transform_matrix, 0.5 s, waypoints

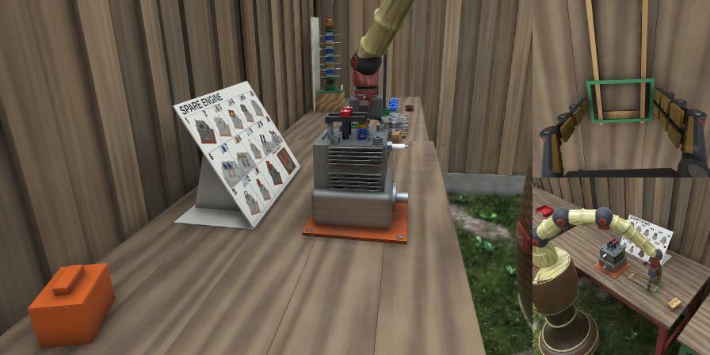R 478 -569 21, 0 0 -100, 100 5 0, 108. Base. Camera 390 629 381, 31 -89 -33, -95 -30 -7
matrix: -0.051 0.999 0.000 0.478 0.999 0.051 0.005 -0.569 0.005 0.000 -1.000 0.021; gripper: 0.108
base: 0.000 0.000 0.000

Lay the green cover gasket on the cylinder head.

matrix: -0.042 0.999 -0.001 0.479 0.999 0.042 0.007 -0.530 0.007 -0.001 -1.000 0.101; gripper: 0.105
